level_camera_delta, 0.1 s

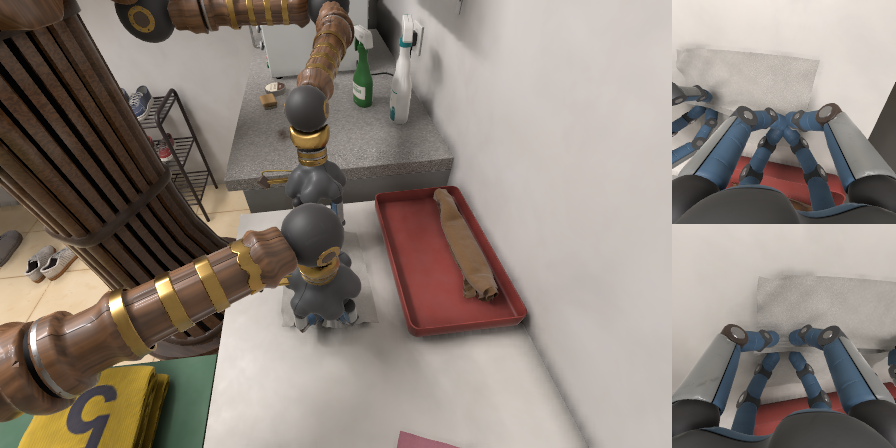R -48 579 306, -1 99 17, 64 -12 76, 27, tips 0 -23 178, 24 0 178, 0 24 178, -23 0 178. L -61 551 482, 2 97 -22, -77 16 62, 5, tips 0 15 174, 8 2 171, 1 -10 172, -10 -2 172. Base. Camera 1419, -4 74 68, 100 5 0

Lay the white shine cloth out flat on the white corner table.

R499498501497500499503t500497502i501500500m500501500r499500500 L500500500500500500495t500490494i489498492m498515491r515502490 B500500500
